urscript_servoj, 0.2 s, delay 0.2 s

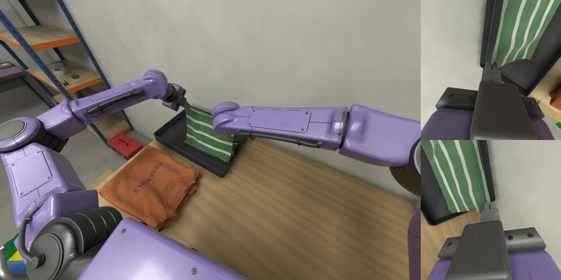R joints 125 -2 66 90 -85 -71 34, 561 121 1068, 74 12 -66, 68 -12 73, 2. L joints 120 73 68 106 -77 -67 -47, 603 345 1063, 63 -11 -77, -75 14 -64, 2. Torso joints 731. Base. Head 22 48. Camera 123 30 1445, 62 25 -74, 37 -93 0
servoj([2.1870, -0.0275, 1.1571, 1.5693, -1.4848, -1.2375, 0.5952]) # right
rq_move(250) # right
servoj([2.1000, 1.2761, 1.1817, 1.8415, -1.3513, -1.1725, -0.8204]) # left
rq_move(250) # left
set_torso([0.731])
set_base([0.000, 0.000, 0.0000])
set_head([0.3828, 0.8380])

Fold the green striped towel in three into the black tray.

servoj([2.1108, -0.0393, 1.1023, 1.4924, -1.5766, -1.1624, 0.5577]) # right
rq_move(254) # right
servoj([2.0279, 1.1710, 1.1579, 1.7237, -1.3868, -1.0593, -0.8578]) # left
rq_move(255) # left
set_base([0.000, 0.000, 0.0003])
